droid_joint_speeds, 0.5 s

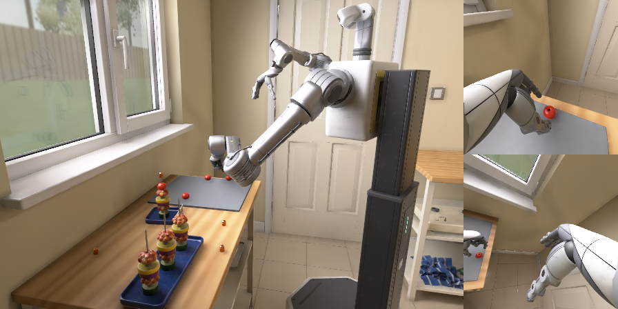R joints 91 50 -58 111 -111 96 -103, 559 -59 429, 0 0 -100, 100 0 0, 104, tips 9 -10 133, 25 112 135, 7 113 135, -11 113 131. L joints 24 39 -37 103 48 -53 35, 629 155 62, -13 -41 -90, -96 29 0, 37, tips 13 -14 134, 16 -86 135, 7 -47 80, -11 -44 71. Torso joints 787. Base. Camera -397 1192 536, 67 -70 -26, -73 -69 -1

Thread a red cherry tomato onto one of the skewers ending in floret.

[0.00, 0.00, 0.00, 0.00, 0.00, 0.00, 0.00, 0.00, 0.000, 0.000, 0.000, 0.000, 0.000, 0.000, 0.000, 0.000, 0.000, 0.000, 0.000, 0.000, -0.04, -0.09, -0.05, -0.10, -0.08, 0.08, -0.03, 0.73, 0.001, -0.006, 0.000, 0.000, 0.012, 0.001, 0.000, 0.000, 0.000, 0.000, 0.000, 0.000, 0.000, 0.000, 0.000, 0.000]
